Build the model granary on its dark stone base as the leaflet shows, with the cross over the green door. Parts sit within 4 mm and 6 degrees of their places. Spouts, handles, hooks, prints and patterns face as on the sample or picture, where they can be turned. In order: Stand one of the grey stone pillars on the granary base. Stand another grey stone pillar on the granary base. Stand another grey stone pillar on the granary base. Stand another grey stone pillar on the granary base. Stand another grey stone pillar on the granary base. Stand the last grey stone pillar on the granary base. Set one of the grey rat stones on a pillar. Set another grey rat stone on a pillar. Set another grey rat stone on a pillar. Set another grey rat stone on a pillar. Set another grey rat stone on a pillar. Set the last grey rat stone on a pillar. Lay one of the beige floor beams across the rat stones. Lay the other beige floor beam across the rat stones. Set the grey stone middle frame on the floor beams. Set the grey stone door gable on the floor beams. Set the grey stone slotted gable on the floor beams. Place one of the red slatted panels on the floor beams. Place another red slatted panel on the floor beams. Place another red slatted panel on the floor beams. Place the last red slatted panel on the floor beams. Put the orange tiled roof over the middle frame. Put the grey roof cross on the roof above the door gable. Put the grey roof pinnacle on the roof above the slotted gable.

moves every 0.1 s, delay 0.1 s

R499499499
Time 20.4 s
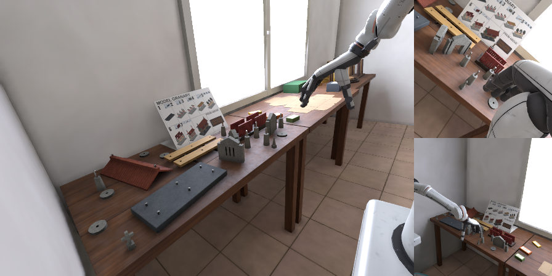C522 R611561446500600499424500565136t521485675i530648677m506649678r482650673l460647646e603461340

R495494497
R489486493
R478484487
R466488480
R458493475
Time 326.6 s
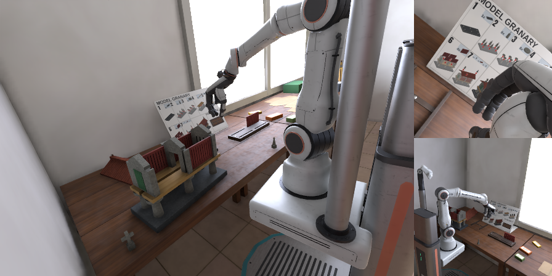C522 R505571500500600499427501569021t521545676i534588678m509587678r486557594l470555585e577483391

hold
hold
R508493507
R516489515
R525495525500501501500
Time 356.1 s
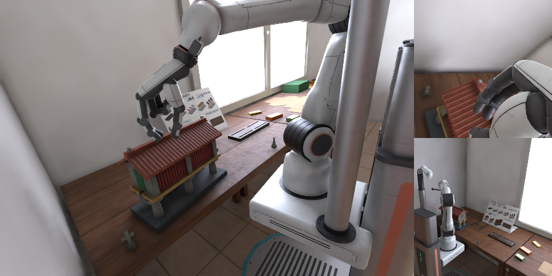C522 R466547378498600502400498500024t521544677i534589678m509589678r486557594l470555584e601488405

R496503483499481501500
R495503483499482501500
R495503483498482500500
R493503484498481500500
R491503485499482500500
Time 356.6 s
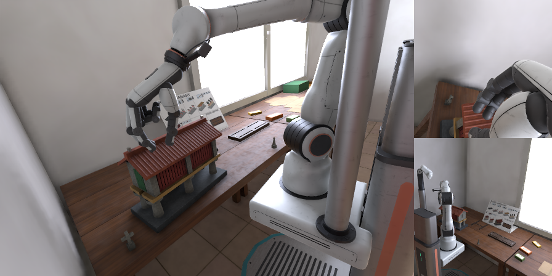C522 R463549368498600500407498464024t521544677i534589678m509589678r486557594l470555584e596486403

R490503485499482500500
R490503485498482500500
R489503487498482500500
R487503488499481500500
R486503488499481500500
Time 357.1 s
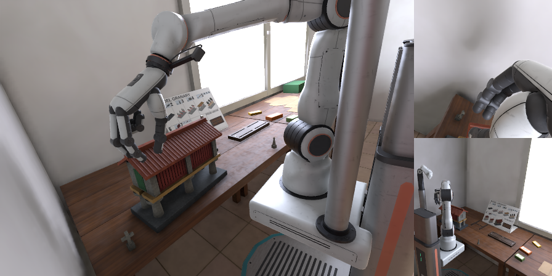C522 R457550360498600499425498434024t521544677i534589678m509589678r486557594l470555584e584484400

R486503489499482500500
R485503490499482500500
R485503491499482500500
R485502492499482500500
R484502493499483500500
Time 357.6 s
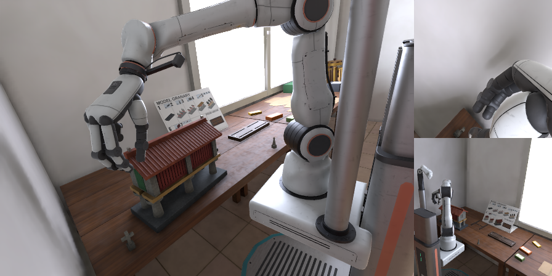C522 R449552354499600498453498412024t521544677i534589678m509589678r486557594l470555584e565483398

R484504494499482500500
R485507494499482500500
R487509495499483500500
R489512496500482500500
R490514496500482500500
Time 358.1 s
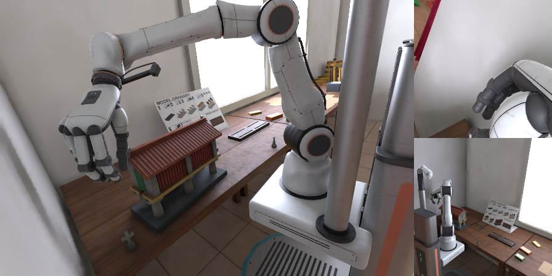C522 R440556350500600497486497401024t521544677i534589678m509589678r486557594l470555584e545488396

R492516496500482499500
R494517498500482499500
R495518499500482500500
R496518498500482500500
R497517498500482499500
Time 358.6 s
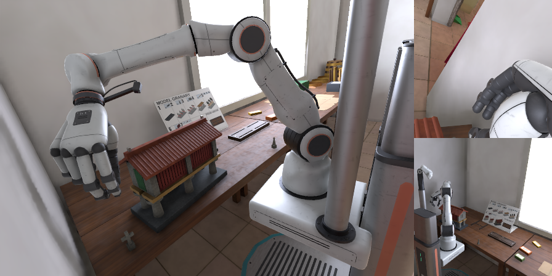C522 R436566349501600497521497402024t521544677i534589678m509589678r486557594l470555584e527496394

R498518499500482499500
R499518499500482500500
R499519499500482500500
R499522500500483499500
R499530500500485499500
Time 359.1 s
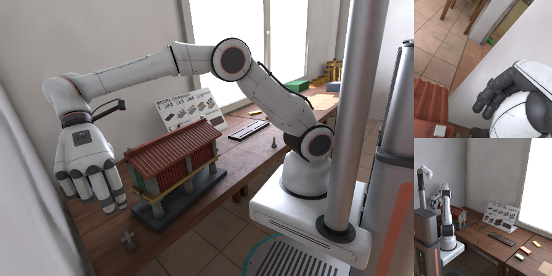C522 R434576348502600497554497416024t521544677i534589678m509589678r486557594l470555584e514506390

R500537499501487500500
R501537500501492500500
R501529500
R501516501
hold
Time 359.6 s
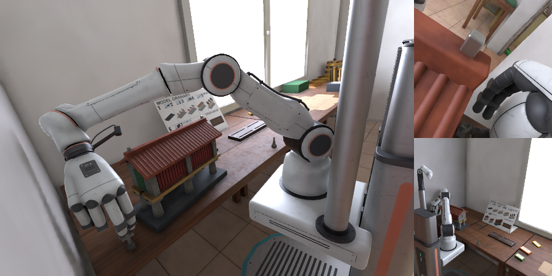C522 R434594348503600498567497425024t521544677i534589678m509589678r486557594l470555584e507513387

hold
hold
hold
hold
R501510500
R501520500500501500500
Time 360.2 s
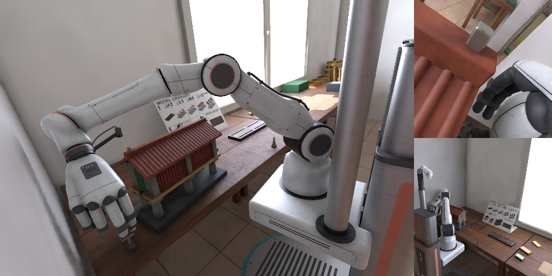C522 R434595348503600498566497425024t521544677i534589678m509589678r486557594l470555584e507513388

R501521500
R501514501
R501507501
hold
hold
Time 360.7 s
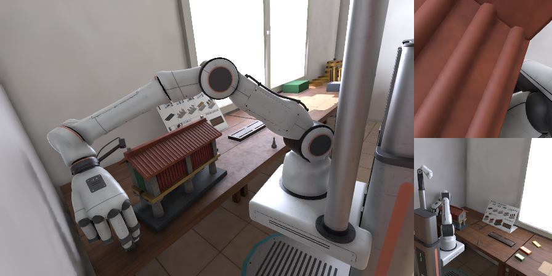C522 R434603348503600498566497425024t521544677i534589678m509589678r486557594l470555584e505515387

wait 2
Rt500506500i500495500m500495500
R502500500
Ri500495500m500495500
Rt500505500i500495500m500495500
Rt500504500i500495500m500495500
Rt500504500i500494500m500495500
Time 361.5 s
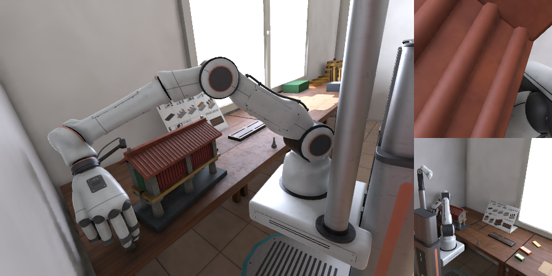C522 R434603348503600498566497425012t521550677i534583678m509583678r486557594l470555584e505515387

Rt500505500i500494500m500495500
Rt500501500i500499500m500499500
Rt500505498i499498499m500499499r500500499l500500499
Rt501510497i499497498m500497498r500500496l501501497
Rt501512496i498495498m499495497l501501496
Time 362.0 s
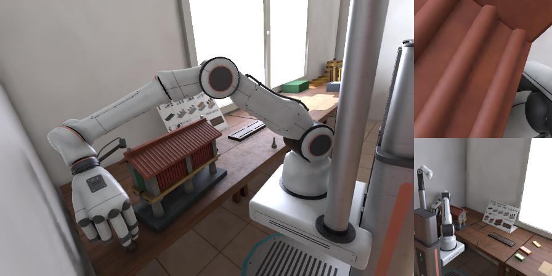C522 R434603348503600498566497425005t521552677i534579679m509579678r486557594l470555584e506515387

Rr500500496l501501496
Rt501511497i499494498m499494498r500500496l501501496
R501498500i499493498r500500496
R501490500r500501496l500501497
R501480501500502500500t501511496r500501496l500501497
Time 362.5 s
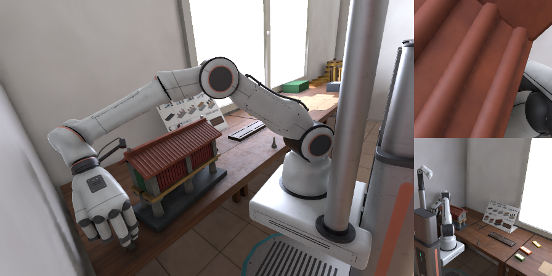C522 R434603348503600498566497425003t521554677i534578678m508579678r486557587l470557578e505515387

R501469501500507500500
R501463502500513500500r499501496l500501497
R502464502500516500500
R502468502500517500500
R502468502500519501500r500502498l500501499
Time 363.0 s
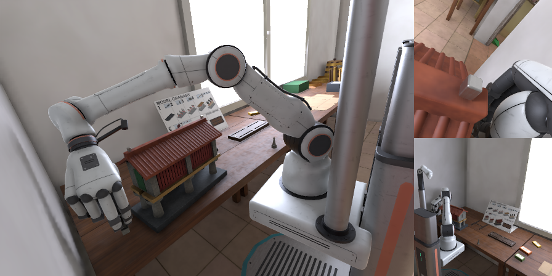C522 R434588348503600498552497415003t521554676i534578678m508578678r486558581l469559574e512508390

R502469504499519501500
R503469505499518500500
R502469506500518500500m500495497r499502499
R502469506500518501500
R503469507500518501500
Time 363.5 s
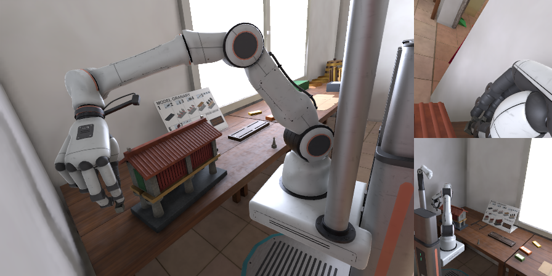C522 R435571350502600497518497402003t521554676i534578678m508578678r486560580l469560573e524498394

R503469509500518501500
R503470509500518501500
R504470511500518500500
R504471512500518500500
R504472515500519501500
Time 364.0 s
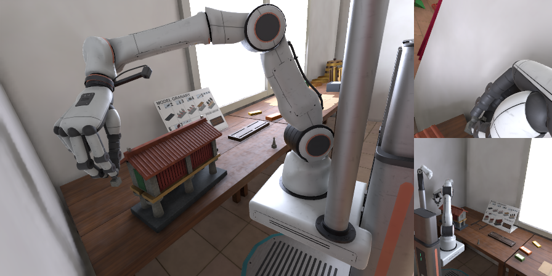C522 R435555355501600497483497401003t521554676i534578678m509578677r485561579l469560573e539490397

R505473516500518501500
R505474518500518500500
R505476520500518500500
R506478524501518500500
R507480526501517501500
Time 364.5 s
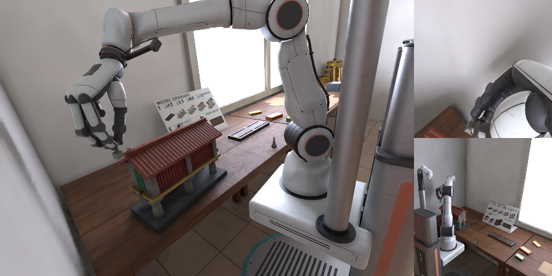C522 R437541364500600496450497414003t521554676i534578678m509578677r485561579l469560573e553485398

R506492522500512501500
R504503517501505500500
R502506509501501500500
hold
hold
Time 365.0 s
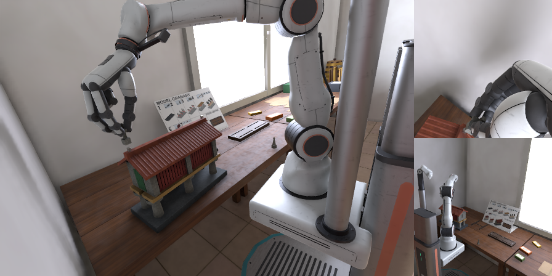C522 R439538374499600497435497424003t521554676i534578678m509578677r485561579l469560573e561484399

hold
R501500501
R501502501499500500500
R501504501497501499500
R501504501
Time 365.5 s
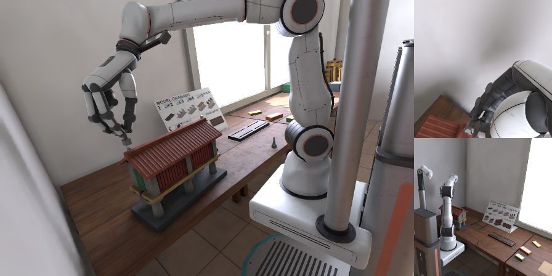C522 R439538374499600496435496424003t521554676i534578678m509578677r485561579l469560573e561484399

R501504501499500500500
R501504500
R501504500
R501504500
R501503501
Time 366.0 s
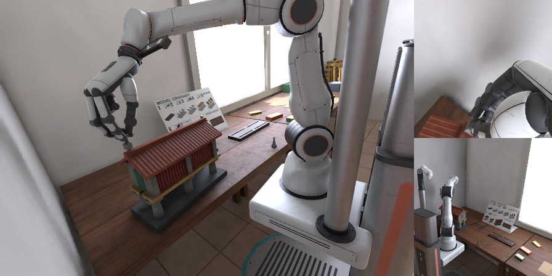C522 R439541374499600494434495425003t521554676i534578678m509578677r485561579l469560573e561484399

R501503501
R501503501
R501502500
hold
hold
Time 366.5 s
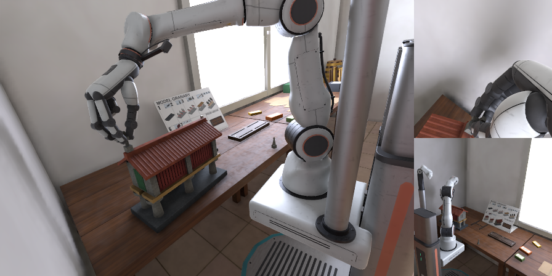C522 R439543374499600494434495425003t521554676i534578678m509578677r485561579l469560573e561484399

hold
R501501501t501506498i499497499m500497499
Rt500501500i500499500m500499500
Rt500499500i500501500m500501500
Rt500499500i500502500m500502500
Rt500498500i500503500m500503500
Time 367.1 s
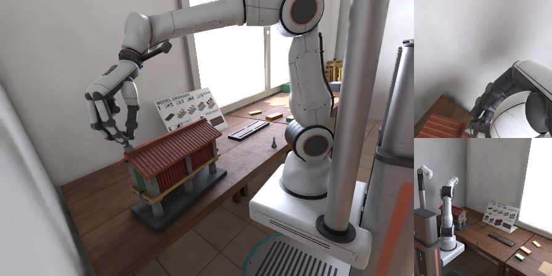C522 R439543374499600494434495425006t521552677i534579678m509579678r485561579l469560573e561484399

R502498501t500498500i500503500m500503500
R502488501t500493500i500509500m500508500r500499502l500499502
R502477502t500490500i500511500m500511500r500497509l501497507
R504468509500501500500r500498506l501498505
R508466519500502500500r501496506l501498507
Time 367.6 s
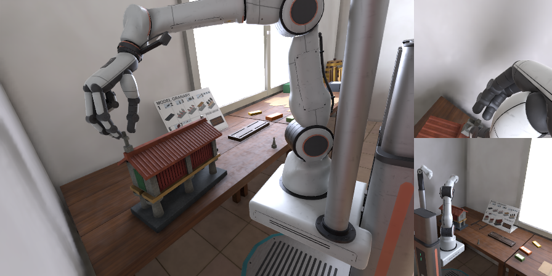C522 R440537375499600494434495425025t521543677i533590678m509590678r485559585l469557577e561484399

R513480534500503500500r501497505l500500504
R517499545500504500500l500500502
R519510549500506499500r500500503l501500502
R520513549500507499500r500501502
R521514548501507499500
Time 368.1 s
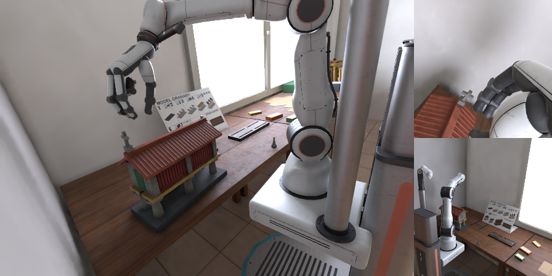C522 R448532395498600493428494431030t521540677i534592678m509592678r486556591l469557582e567483400

R522514547501507499500r499501502l500499501
R523514546501507499500l500499501
R525515545501508499500l500499501
R528515544501508499500
R529515542502507499500
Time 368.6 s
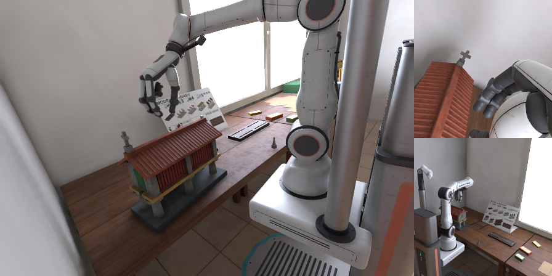C522 R460540421497600493419494442030t521540677i534592678m509592678r486557594l469556584e575483397

R531515541502507499500
R533516540501507499500
R535516537501507499500
R537516536501507498500
R539516534501507498500
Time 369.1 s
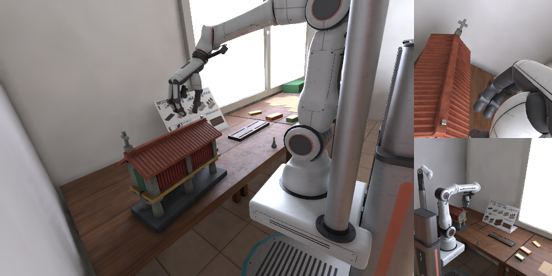C522 R478548442496600494412493454030t521540677i534592678m509592678r486557594l469556584e579484392

R541517532501508498500
R542516529501508499500
R544516527501507499500
R545516524501507498500
R545516522501507498500
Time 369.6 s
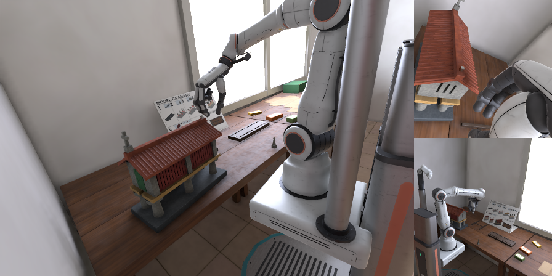C522 R501557458494600495406493467030t521540677i534592678m509592678r486557594l469556584e580484386

R547516520500507498500
R549516518500507497500
R549515515500507497500
R550515513500507498500
R551516511500507498500
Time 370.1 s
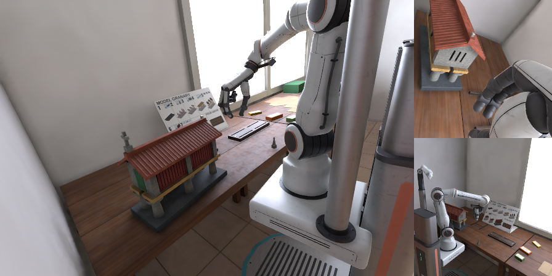C522 R527565468494600496402494481030t521540677i534592678m509592678r486557594l469556584e576485381

R550515509500507498500
R551515508500507498500
R550517507500507497500
R548523506500507497500
R543530505500506498500
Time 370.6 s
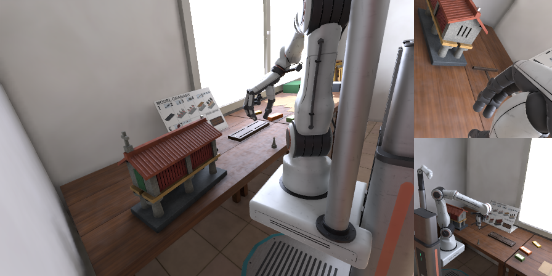C522 R554573472494600497400494495030t521540677i534592678m509592678r486557594l469556584e570484383

R534538503500505498500
R525544502500504498500
R514540501500502498500
R506531500
R501518500
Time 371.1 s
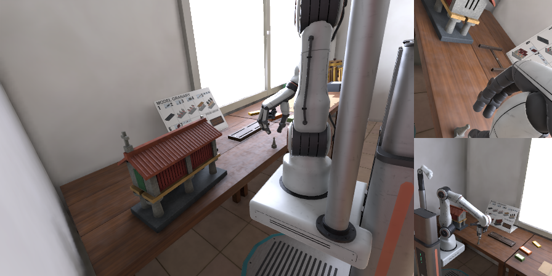C522 R568593473494600497400494502030t521540677i534592678m509592678r486557594l469556584e571483395

hold
hold
hold
hold
hold
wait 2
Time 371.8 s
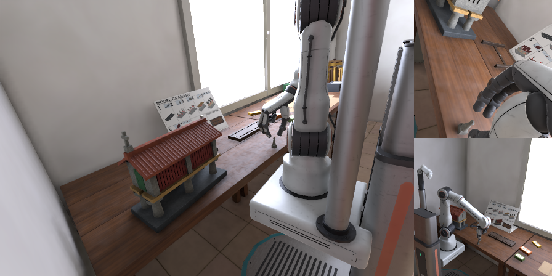C522 R569596473495600497400495502030t521540677i534592678m509592678r486557594l469556584e572483396

hold
R499510499
R499520499
R499525499
R499523500500499500500
R500519500
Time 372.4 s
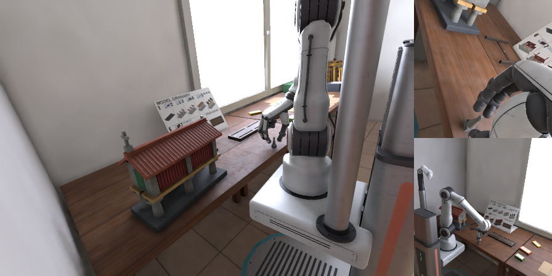C522 R568605473495600497400495502030t521540677i534592678m509592678r486557594l469556584e574483400

R500514500
R500507499
hold
hold
Rt501500500
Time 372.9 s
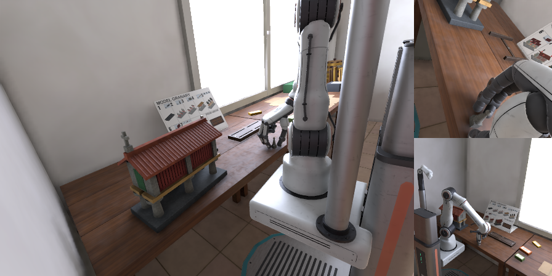C522 R568610473495600497400495501030t521540677i534592678m509592678r486557594l469555584e575483405

Rt501503500i500496499m500498500
Rt501505500i500493499m500495500
Rt500505500i500494500
Rt500504500i500496500m500495500
Rt500504500i500496500m500495500
Rt500504500i500495500m500495500
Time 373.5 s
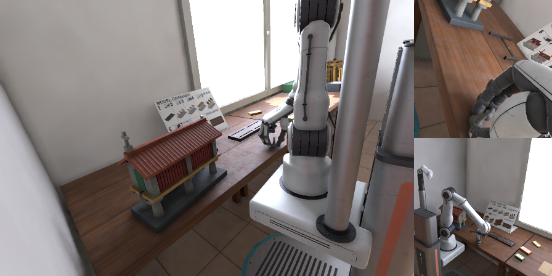C522 R568610473495600497400495501018t522546677i534585678m509586678r486557594l469555584e575483405

Rt500504500i500495500m500495500
Rt500499500i500501500m500495500
Rm500495500
Rm500495500
Rm500495500
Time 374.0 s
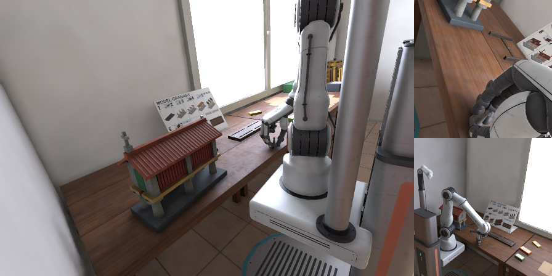C522 R568610473495600497400495501013t521547677i534584678m509578678r486557594l469556584e575483405

Rt500503499i500498499m500500499
Rt500508498i499496499m500499499r500501498l501500498
Rt500506500i500495500m500498500r500501500l501500500
Rt500502500i500499500m500499500
Rt501505498i499496498m500497499r500500498l500500498
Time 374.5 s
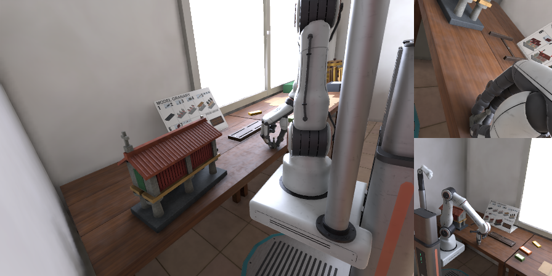C522 R568610473495600497400495501008t521549677i534583679m509575678r486557593l470556584e575483405

Rt502510497i498495498m500496498r500500496l501500496
Rt501506498i499496498m500498499r500500496l501501496
Rt501507499i499495499r500500496l501501496
R500500500r500501496l501501497
R500501500m500499500r500501496l500501497
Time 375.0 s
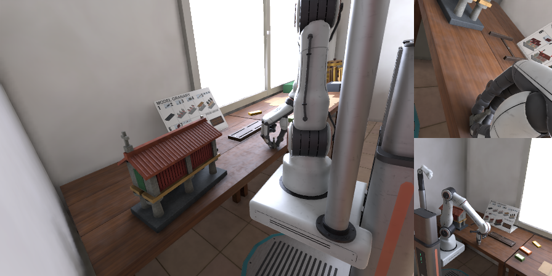C522 R568610473495600497400495501006t521550676i534583678m509573677r486557588l470557579e575483405

Rt501507498i499493498m500498500r500501496l500501497
hold
R499501500t502508498m499497499r500501496l500501497
Rt502510497i498492497l500501497
Rr500501497
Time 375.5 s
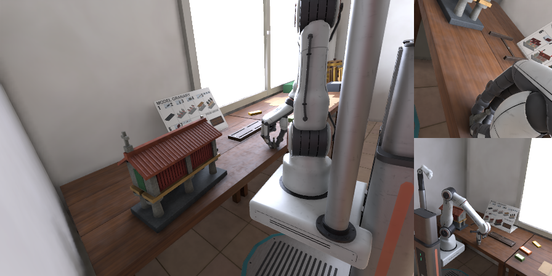C522 R568610473495600497400495501005t521551677i534583678m509572677r486558582l469558574e575483405

Rr499502498
Rl500501499
Rr499502499
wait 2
R500492500
R499481500
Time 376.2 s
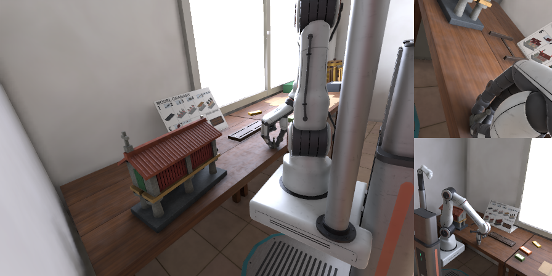C522 R568610473495600497400495501005t521551676i534583678m508572677r485561579l469560572e575483405

R494468500500499500500
R486459500500497500500
R473461500499496500500
R461468500499495500500
R455472499500493501500
